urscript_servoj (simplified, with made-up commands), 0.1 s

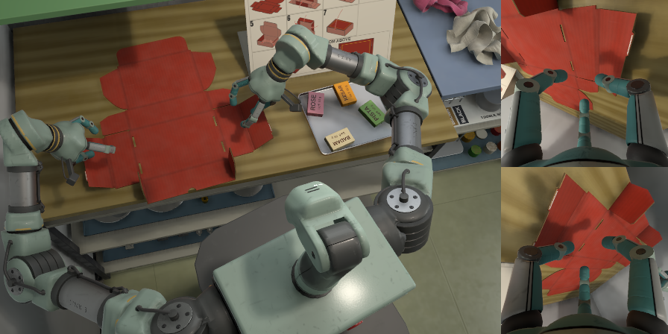R joints 66 45 -58 107 -119 99 122, 487 -137 87, 4 49 -87, 7 87 49, 52, tips 0 -26 143, 33 19 147, -33 19 147. L joints 56 39 -33 88 -141 120 98, 566 233 87, 13 -47 -87, -23 84 -49, 52, tips 0 27 144, 32 -19 147, -33 -19 147. Torso joints 337. Base. Camera -37 176 1116, 34 -22 -91, -47 -88 4
right: servoj([1.1456, 0.7810, -1.0187, 1.8736, -2.0804, 1.7200, 2.1248])
right: rq_move(161)
right: set_thumb([0.000, -0.026, 0.143])
right: set_index([0.033, 0.019, 0.147])
right: set_middle([-0.033, 0.019, 0.147])
left: servoj([0.9823, 0.6878, -0.5836, 1.5319, -2.4588, 2.1020, 1.7136])
left: rq_move(162)
left: set_thumb([0.000, 0.027, 0.144])
left: set_index([0.032, -0.019, 0.147])
left: set_middle([-0.033, -0.019, 0.147])
set_torso([0.337])
set_base([0.000, 0.000, 0.0000])

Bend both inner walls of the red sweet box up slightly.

right: servoj([1.1673, 0.7778, -1.0065, 1.8663, -2.0621, 1.7343, 2.1203])
right: rq_move(156)
right: set_thumb([0.000, -0.032, 0.145])
left: servoj([1.0039, 0.6850, -0.5785, 1.5267, -2.4463, 2.1156, 1.7162])
left: rq_move(158)
left: set_thumb([0.000, 0.032, 0.145])
left: set_index([0.033, -0.019, 0.147])
set_base([0.000, 0.000, -0.0004])
